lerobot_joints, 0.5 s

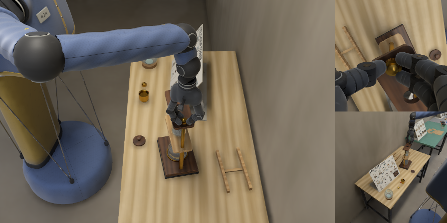R joints 121 40 -125 101 -72 20 -26, 786 -304 359, -1 1 -100, -99 12 1, 13, tips 0 -19 175, 15 16 177, -15 18 178. Torso joints 732. Base. Camera 924 -1182 1421, -15 64 -75, 97 23 1
{"j1.pos": 121.0, "j2.pos": 40.3, "j3.pos": -125.4, "j4.pos": 101.0, "j5.pos": -71.7, "j6.pos": 20.3, "j7.pos": -26.2, "grip.pos": 9, "thumb_x.pos": 0.0, "thumb_y.pos": -18.9, "thumb_z.pos": 175.3, "index_x.pos": 15.2, "index_y.pos": 15.6, "index_z.pos": 177.4, "middle_x.pos": -15.2, "middle_y.pos": 18.0, "middle_z.pos": 177.7, "t1.pos": 731.8, "forward.pos": 0.0, "left.pos": 0.0, "turn_left.pos": 0.0}

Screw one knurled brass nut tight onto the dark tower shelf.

{"j1.pos": 117.3, "j2.pos": 42.0, "j3.pos": -119.3, "j4.pos": 100.6, "j5.pos": -76.3, "j6.pos": 17.9, "j7.pos": 27.4, "grip.pos": 0, "thumb_x.pos": 0.0, "thumb_y.pos": -9.7, "thumb_z.pos": 171.3, "index_x.pos": 15.2, "index_y.pos": 8.1, "index_z.pos": 174.2, "middle_x.pos": -15.2, "middle_y.pos": 9.3, "middle_z.pos": 174.7, "t1.pos": 732.6, "forward.pos": 0.0, "left.pos": -0.1, "turn_left.pos": 0.0}
